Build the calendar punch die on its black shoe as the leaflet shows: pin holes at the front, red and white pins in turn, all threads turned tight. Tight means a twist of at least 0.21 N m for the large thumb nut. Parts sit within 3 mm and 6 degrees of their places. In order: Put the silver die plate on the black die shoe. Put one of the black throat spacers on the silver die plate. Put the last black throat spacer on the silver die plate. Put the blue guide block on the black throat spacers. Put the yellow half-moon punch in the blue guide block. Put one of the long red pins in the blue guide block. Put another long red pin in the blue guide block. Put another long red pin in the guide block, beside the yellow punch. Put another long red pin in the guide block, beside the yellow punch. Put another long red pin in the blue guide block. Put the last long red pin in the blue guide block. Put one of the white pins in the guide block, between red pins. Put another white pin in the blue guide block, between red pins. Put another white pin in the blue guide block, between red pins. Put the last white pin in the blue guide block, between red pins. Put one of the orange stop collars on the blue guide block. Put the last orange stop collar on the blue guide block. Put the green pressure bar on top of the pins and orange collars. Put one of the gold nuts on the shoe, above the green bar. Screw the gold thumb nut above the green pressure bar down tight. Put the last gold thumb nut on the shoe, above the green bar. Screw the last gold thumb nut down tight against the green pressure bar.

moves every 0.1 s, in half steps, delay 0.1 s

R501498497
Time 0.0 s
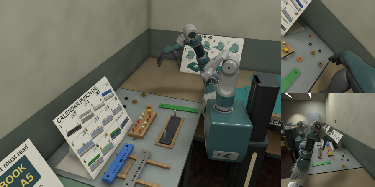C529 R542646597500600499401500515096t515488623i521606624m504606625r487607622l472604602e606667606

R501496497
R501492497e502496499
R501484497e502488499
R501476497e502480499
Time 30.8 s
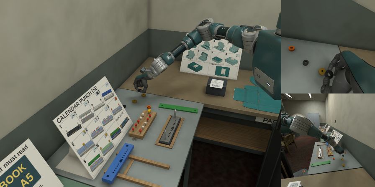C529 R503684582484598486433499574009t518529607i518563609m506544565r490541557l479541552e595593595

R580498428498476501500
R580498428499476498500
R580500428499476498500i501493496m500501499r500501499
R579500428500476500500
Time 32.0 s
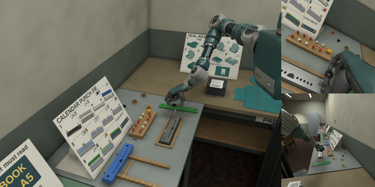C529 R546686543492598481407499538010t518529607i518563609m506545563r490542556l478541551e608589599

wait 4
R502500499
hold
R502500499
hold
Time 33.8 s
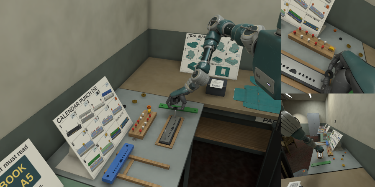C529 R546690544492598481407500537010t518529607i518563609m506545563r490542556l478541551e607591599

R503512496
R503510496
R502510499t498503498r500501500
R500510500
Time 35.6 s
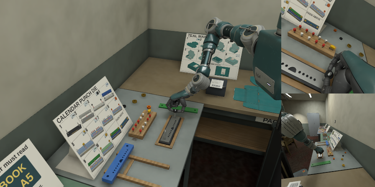C529 R546695544489598483407496537010t517528607i518562608m506544565r490542558l478541553e604594598

R502510499r500499502
R502510499l500500501
R502512499
R502512499
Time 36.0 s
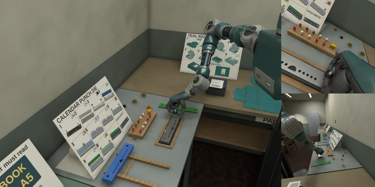C529 R546697544489598483407496537010t517528607i518562608m506544568r490541560l479540554e603596597

R502512499
R502510499
R502510499
R502510499
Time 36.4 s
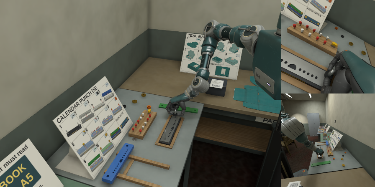C529 R546700544489598483407496537010t517528607i518562608m506544568r490541560l478540555e602597597

R502510499
R502510499
R502512499
R502512499
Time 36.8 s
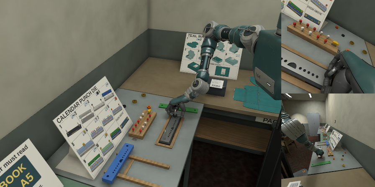C529 R546702544489598483407496537010t517527607i518562608m506544568r490541560l478540555e601599596

R502510499
R501508497
hold
R502498499t500502499
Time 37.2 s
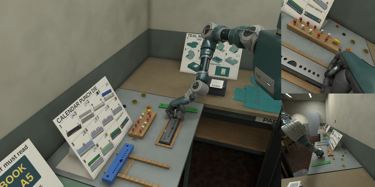C529 R546704544489598483407496537010t517528606i518562608m506544568r490541560l478540555e600600596

hold
Rm500500499r500501499l500500499
hold
hold
hold
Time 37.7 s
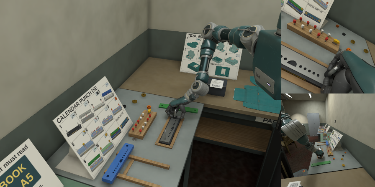C529 R546704544489598483407496537010t518528607i518562608m506544567r490542559l478540554e600600596

hold
Rt500501500i500499500
R502496499t500499500i500501500
R502492499t500498500
R499472498t500497500i500502499
R501448497499500498500i500503500
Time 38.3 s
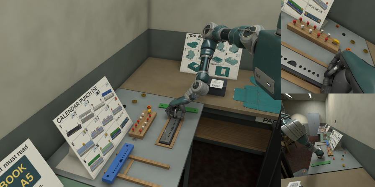C529 R546703544489598483407496537012t518526607i518563608m506544567r490542559l478540554e601598596

R502422499t499495500i499506500m500500501r500500501l500500501
R496408502t497491500i498511500m500499504r500499503l501499502
R471412514t498491501i498511500m500499505r500499505l501498503
R444430527t500496500i499508499m500500505l501498503
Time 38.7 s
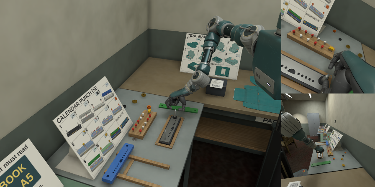C529 R545686545490598483407497537024t516519607i517572608m506544569r490541561l479540555e609589599

R421460538r500499503
R405484546499498498500m500500502l500500502
R397498550
R397498550m500500501r500500501
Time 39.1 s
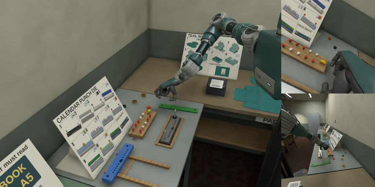C529 R527679554491598482407498536029t517516607i516578607m506544573r491540565l479538558e607589599

R399498549t499500500l500501501
R402498550500500500500
R400498551
R400498551e438518477
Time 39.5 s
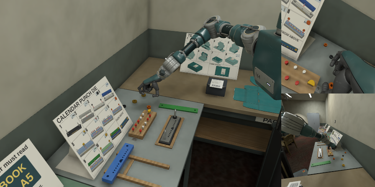C529 R505679565492598481407499536029t516517607i516578607m506544574r491540566l479539559e597593596

R400498551500500500500e433514472
R402502550e431516467
R412518543e423524460
R426536536e429530455
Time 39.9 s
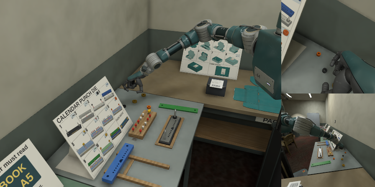C529 R484680576492598481407500536029t516517607i516578607m506544574r491540566l479539559e582597589

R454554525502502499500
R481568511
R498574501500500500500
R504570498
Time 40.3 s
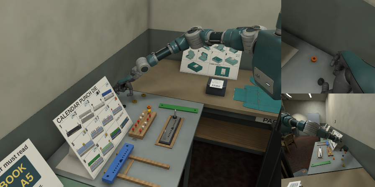C529 R474692580493598481407500537029t516517607i516578607m506544574r491540566l479539559e573605581

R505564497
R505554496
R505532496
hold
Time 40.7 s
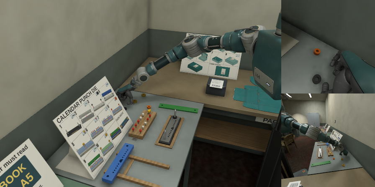C529 R474705580493598480407500536029t516517607i516578607m506544574r491540566l479539559e571613576

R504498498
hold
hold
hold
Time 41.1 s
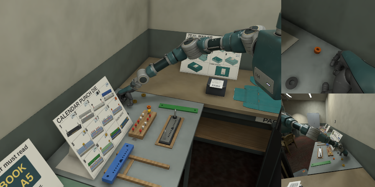C529 R474705581492598481407500536029t516517607i516578607m506544574r491540566l479539559e570613575

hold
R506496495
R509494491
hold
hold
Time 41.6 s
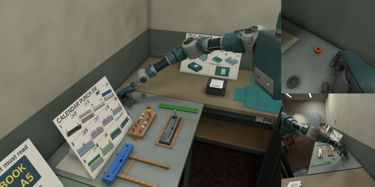C529 R475705580492598481407500536029t516517607i516578607m506544574r491540566l479539559e571612576

hold
R510494475499506498500
R515490453499512498500
R519488435500516500500
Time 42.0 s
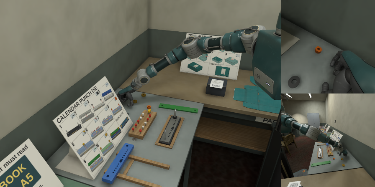C529 R476705577493598480408501539029t516517607i516578607m506544574r491540566l479539559e571610577

R521488425501518502500
R520492426501518502500
R514498438500514500500
R510504457500508500500
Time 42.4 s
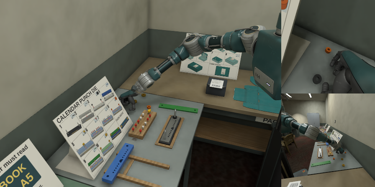C529 R479703563490598482413500550029t516517607i516578607m506544574r491540566l479539559e573611578

R506502481
hold
hold
hold
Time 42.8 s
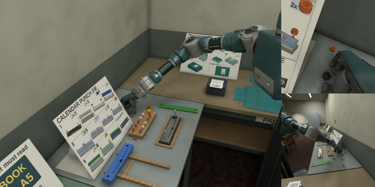C529 R480704559489598482414500552029t516517607i516578607m506544574r491540566l479539559e573612578

hold
hold
R500500500
hold
hold
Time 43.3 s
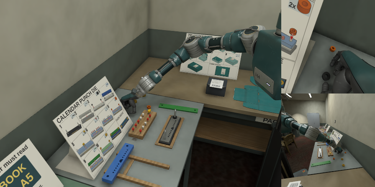C529 R479704559489598482414500552029t516517607i516578607m506544574r491540566l479539559e573612578

hold
R503506496t501504499i500497500
R503514496t501506499i500495500
R503518496
R503516496i501495500
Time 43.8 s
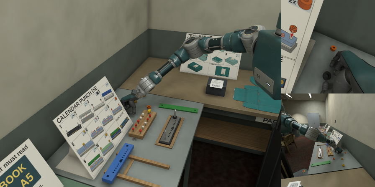C529 R479706559490598482414500552023t516521606i516574607m506544574r491540566l479539559e572613577

R503514496i500495500
R502508499t500501500i500495500
R502502499t500496500i501495500
Ri501495500
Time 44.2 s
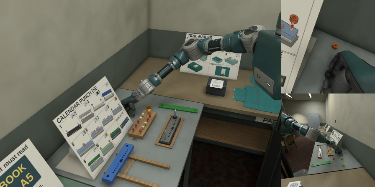C529 R479709559489598482414500552018t517523606i517568607m506544574r491540566l479539559e572615576

Ri500496501
Ri500496501
Ri500495500
R504498498i501495500
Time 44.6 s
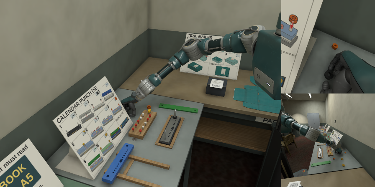C529 R479709559489598482414500552019t517519606i518563608m506544574r491540566l479539559e572615576

R504478498i501495500
R505454496t499499500i500495500
R507428492i500495500
R516414483i501495500
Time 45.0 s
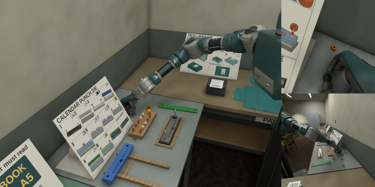C529 R480703559489598482414500552017t516518606i518557608m506544574r491540566l479539559e574611579

R527412469i501495500
R541424451500498500500t500502500i500498499
R553446436t500505500i500497498m500500498r500500498l500500498
R561466424500496500500t501504500i500499500m500500501r499500500l500499500e512486512
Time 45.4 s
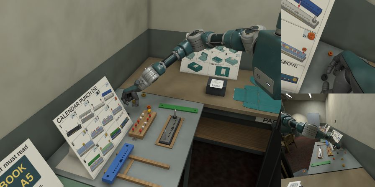C529 R486686551489598482414500551014t516519606i519552608m506544574r491540566l479539559e580604586

R567484418t501505500m500500501l500500501
R566494417500496500500t501505500r500500501
R568500416499496498500t501505500
R568500416499496498500t501505500i500499500
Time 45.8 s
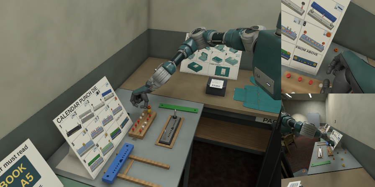C529 R499683534489598482413499549006t517526606i519552608m506544574r490540566l478539560e580605586

R568498416500496500500t501505500
R568498416500496500500t500505500e487518486
R567500418t500505500e480518481
R565502419500496500500t500505500
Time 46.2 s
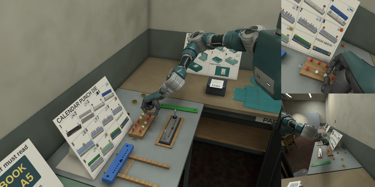C529 R514683517490598482412500547000t518532606i519551608m506544574r490540566l478539560e577609582

R561506424t500505500
R556510433t500505500
R544516448499498498500t500505500
R531522463t500505500
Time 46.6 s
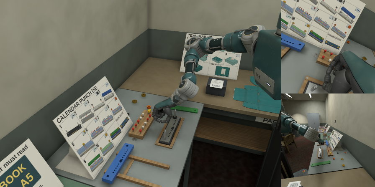C529 R526684502490598482411500546000t518538607i519551608m506544574r490540566l478539560e573617576

R516516479500498500500t500502499
R507504492t500502498i500497498m500500499r500500499l501500499
Rm500500497r500500497l501500497
Ri501497498
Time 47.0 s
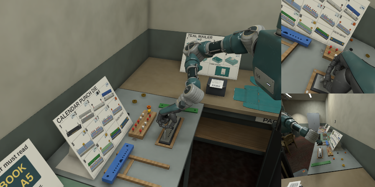C529 R529687498491598481410500545000t517540606i519551608m506544574r490540565l479539559e573619574

R500498500m500500498
R492488511t500496502i499505500
R479478526t498486502i498516501m500500502r500500502l500500502e506470522
R461478548500502500500t498479501i497525500e513460531
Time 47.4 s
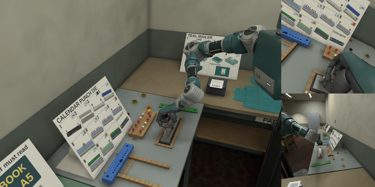C529 R527686500491598481410500545000t517537607i519554608m507544571r490540563l479539557e574616576

R447486566500504500500t499482500e521460534
R441492575t499490499i498511499m500500501r500500501l500500501e526462534
R438496579500502500500e523466529
R437498580500502500500
